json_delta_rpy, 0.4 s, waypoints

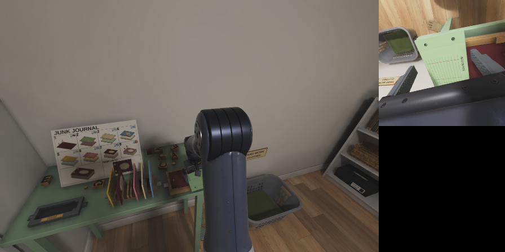R 482 -124 81, 4 -14 -99, 3 99 -14, 110. Base. Camera 24 118 696, 78 -33 -53, -39 -92 0

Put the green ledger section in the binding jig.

{"arm": {"position": {"x": 6.8, "y": -6.2, "z": -8.6}, "rotation": {"roll": 7.9, "pitch": 2.1, "yaw": -2.2}}, "base": {"forward": 0.0, "left": -0.1, "turn_left": 0.0}}
